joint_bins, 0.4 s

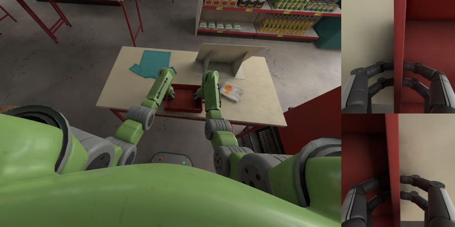R joints -4 16 27 54 140 119 -129, 573 -166 6, -1 0 -100, 3 -100 0, 7, tips 18 -13 129, 18 10 129, -18 10 129, -18 -13 130. L joints -13 9 55 24 32 -105 138, 565 92 7, 0 2 -100, 3 -100 -2, 7, tips 18 13 129, 18 -11 129, -18 -11 129, -18 12 129. Torso joints 735. Base. Camera 95 7 759, 42 5 -91, 11 -99 0

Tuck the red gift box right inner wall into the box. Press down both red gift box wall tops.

133 136 123 121 132 122 126 12 128 127 129 128 128 128 128 128 128 128 128 128 124 144 115 121 125 134 129 12 128 128 128 128 128 128 128 128 128 128 128 128 128 128 128 128
